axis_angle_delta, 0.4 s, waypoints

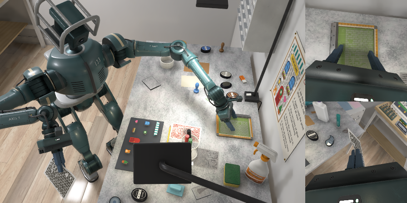R 470 -318 225, 73 -27 -63, 8 -88 47, 0. L 661 484 30, 48 30 -83, 52 -85 0, 76. Base. Camera 1053 -345 1086, -54 42 -73, 63 78 -2

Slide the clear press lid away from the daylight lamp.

right position: 0.1 0.0 0.0; rotation: -0.40 0.91 0.13 0.1; gripper: 0.0
left position: 3.7 -1.2 -0.5; rotation: 0.49 -0.59 0.64 2.3; gripper: 7.6
base: 0.0 0.0 0.0
